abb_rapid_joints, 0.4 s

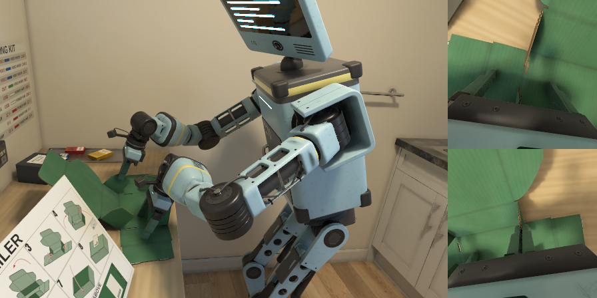R joints 68 5 -41 77 24 -93 27, 610 -59 78, 36 7 -93, 22 -98 1, 3. L joints 79 33 -85 106 35 -85 89, 508 144 18, 45 11 -89, 24 -97 0, 106. Torso joints 464. Base. Camera 398 982 599, -13 -93 -36, -99 10 9
T_ROB_R: MoveAbsJ [67.7,4.7,-41.5,77.5,24.4,-93.0,27.2], vmax, fine, tool0;
T_ROB_R: g_MoveTo 3.1;
T_ROB_L: MoveAbsJ [78.9,32.6,-84.5,105.6,35.2,-84.8,88.7], vmax, fine, tool0;
T_ROB_L: g_MoveTo 105.9;
Set_torso [464.2];
Set_base [0.0,0.0,0.0];

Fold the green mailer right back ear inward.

T_ROB_R: MoveAbsJ [60.7,8.1,-42.4,86.4,23.6,-94.4,29.1], vmax, fine, tool0;
T_ROB_R: g_MoveTo 4.0;
T_ROB_L: MoveAbsJ [77.6,32.5,-85.6,104.6,32.7,-83.1,89.9], vmax, fine, tool0;
T_ROB_L: g_MoveTo 105.6;
Set_torso [462.5];
Set_base [-0.1,0.1,0.0];
